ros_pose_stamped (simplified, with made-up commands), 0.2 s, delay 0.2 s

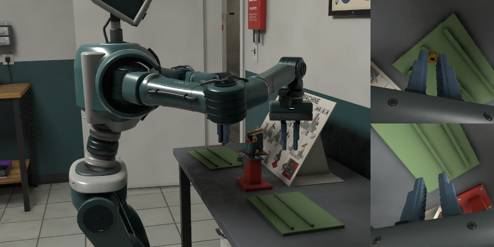R 469 -287 1038, 0 -1 -100, -95 32 0, 18. L 392 115 960, 1 0 -100, -71 70 -1, 13. Base. Camera -25 -1442 1379, 17 96 -22, 98 -18 -3
right_pose: {position: {x: 0.4691, y: -0.2869, z: 1.0384}, orientation: {x: 0.584, y: -0.811, z: 0.005, w: 0.005}}
right_gripper: {position: 0.0182}
left_pose: {position: {x: 0.3916, y: 0.1154, z: 0.9600}, orientation: {x: -0.384, y: 0.923, z: -0.003, w: 0.002}}
left_gripper: {position: 0.0129}
base: {forward: 0.0000, left: 0.0000, turn_left: 0.000}

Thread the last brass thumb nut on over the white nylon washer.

right_pose: {position: {x: 0.4693, y: -0.2868, z: 1.0387}, orientation: {x: 0.584, y: -0.811, z: 0.005, w: 0.005}}
left_pose: {position: {x: 0.4287, y: 0.0372, z: 1.0200}, orientation: {x: -0.494, y: 0.870, z: -0.001, w: 0.002}}
left_gripper: {position: 0.0095}
